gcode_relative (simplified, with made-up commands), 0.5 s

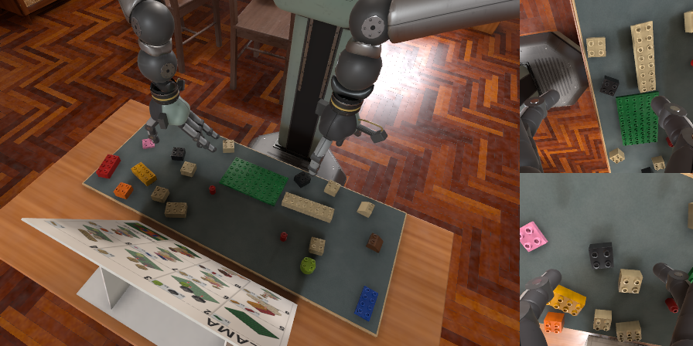R 514 -184 75, 0 0 -100, -37 93 0, 99, tips 0 -59 145, 23 99 133, 0 58 147, -23 99 133. L 430 188 145, 0 0 -100, 98 -21 0, 99, tips 0 59 146, 23 -102 130, 0 -58 147, -23 -102 130. Base. Camera 922 233 688, -55 -23 -80, -45 89 5

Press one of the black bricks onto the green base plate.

T1 G91 G1 X1.9 Y-5.5 Z-9.6 A0.0 B-0.3 C1.2 S78.0
T1 M100 (thumb) 0.0 7.6 -0.1
T1 M100 (middle) 0.0 -7.6 -0.3
T2 G91 G1 X-0.9 Y-14.8 Z-30.0 A0.2 B0.0 C-6.4 S78.4
T2 M100 (thumb) 0.0 -8.0 -1.2
T2 M100 (middle) 0.0 8.0 -0.4
